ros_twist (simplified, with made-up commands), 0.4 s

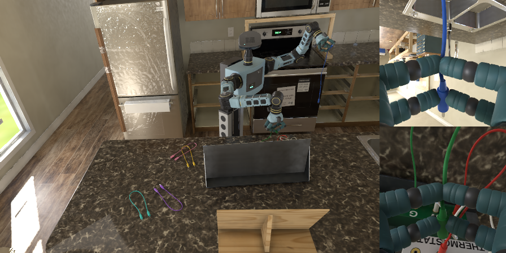R 524 -353 198, 1 0 -100, 49 87 0, 0, tips 19 -4 108, 19 6 107, -19 10 107, -19 -10 107. L 476 362 486, 79 -20 -58, 25 97 0, 0, tips 19 4 107, 19 -6 110, -19 -10 107, -19 10 107. Base. Camera 1238 -1581 1146, -65 53 -54, 67 74 -8

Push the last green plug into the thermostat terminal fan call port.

right_twist: {linear: {x: 0.068, y: -0.088, z: -0.040}, angular: {x: 0.01, y: 0.00, z: -0.25}}
right_gripper: {position: 0.000}
right_thumb: {thumb_x: 0.000, thumb_y: 0.000, thumb_z: 0.000}
right_index: {index_x: 0.000, index_y: 0.000, index_z: 0.000}
right_middle: {middle_x: 0.000, middle_y: 0.000, middle_z: 0.000}
right_ring: {ring_x: 0.000, ring_y: 0.000, ring_z: 0.000}
left_twist: {linear: {x: 0.000, y: -0.001, z: 0.000}, angular: {x: 0.00, y: 0.00, z: 0.00}}
left_gripper: {position: 0.000}
left_thumb: {thumb_x: 0.000, thumb_y: 0.000, thumb_z: 0.000}
left_index: {index_x: 0.000, index_y: 0.000, index_z: 0.000}
left_middle: {middle_x: 0.000, middle_y: 0.000, middle_z: 0.000}
left_ring: {ring_x: 0.000, ring_y: 0.000, ring_z: 0.000}
cmd_vel: {linear: {x: 0.000, y: 0.000}, angular: {z: 0.000}}
